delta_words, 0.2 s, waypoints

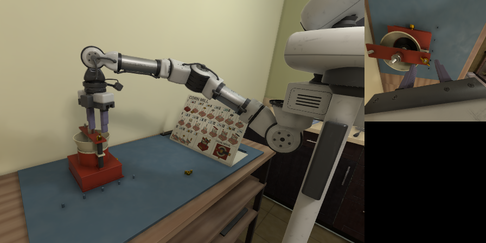R -271 227 588, 0 100 0, 91 0 -41, 47. Base. Camera 1362, 2 30 95, 100 -7 0

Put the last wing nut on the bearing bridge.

R right 0 tipaway 0 B500509500
